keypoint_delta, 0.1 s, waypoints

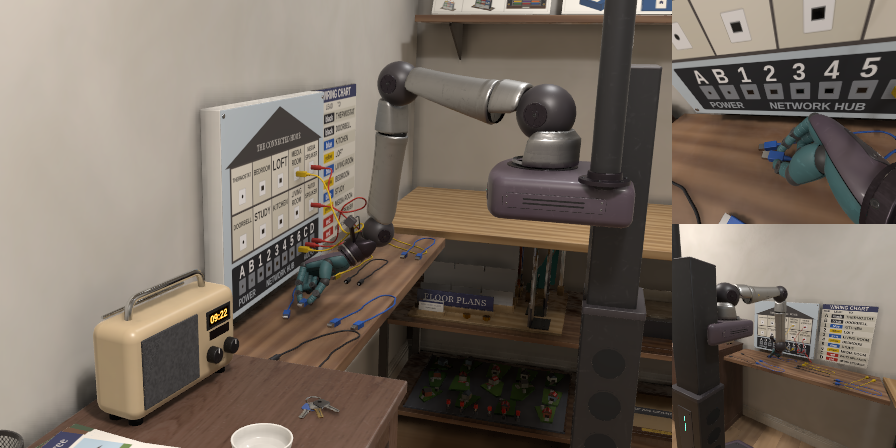R -63 587 1686, -30 72 -62, -90 0 44, 3, tips 16 34 124, 17 58 126, 7 45 64, -10 42 57, -22 42 51. Base. Camera 624, 0 24 97, 100 -1 0

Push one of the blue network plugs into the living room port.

R514482491484501507493501506t501514495i502485495m500500500r500500501l501499501 B500500500
